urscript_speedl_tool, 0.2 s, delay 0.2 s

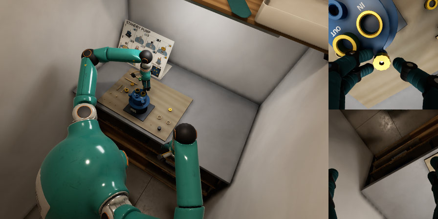R 123 786 295, 0 100 0, -49 0 87, 126, tips 0 -75 146, 12 74 147, -12 74 147. L -20 960 836, 0 100 0, -31 0 95, 27, tips 0 22 146, 12 -21 146, -12 -21 147. Base. Camera 1145, 9 82 57, 99 -11 0

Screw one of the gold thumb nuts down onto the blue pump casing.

speedl(in_tool([0.000, 0.000, 0.000, 0.00, 0.00, 0.00]), a=5) # right
rq_move(0) # right
set_thumb([0.000, 0.000, 0.000]) # right
set_index([0.000, 0.000, 0.000]) # right
set_middle([0.000, 0.000, 0.000]) # right
speedl(in_tool([0.003, 0.002, 0.006, -0.02, -0.01, -1.67]), a=5) # left
rq_move(213) # left
set_thumb([0.000, -0.026, 0.000]) # left
set_index([0.000, 0.021, 0.000]) # left
set_middle([0.000, 0.029, 0.000]) # left
set_base([0.000, 0.000, 0.00])
